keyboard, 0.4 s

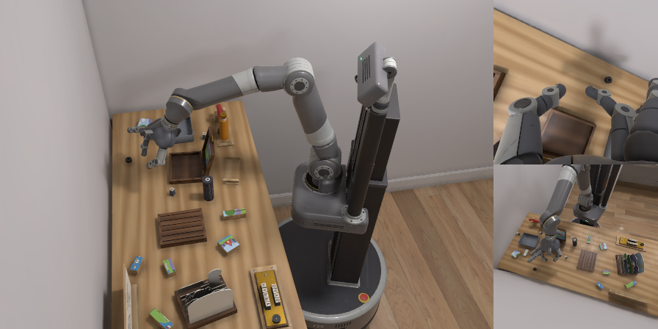R -350 1301 1340, -51 86 -6, -45 -21 87, 35, tips 0 -30 176, 30 124 157, 0 28 178, -30 125 157. Base. Camera 1433, 1 71 71, 100 -1 0

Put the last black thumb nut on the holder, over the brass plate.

> a51 f20 w84 k5 e10 l13
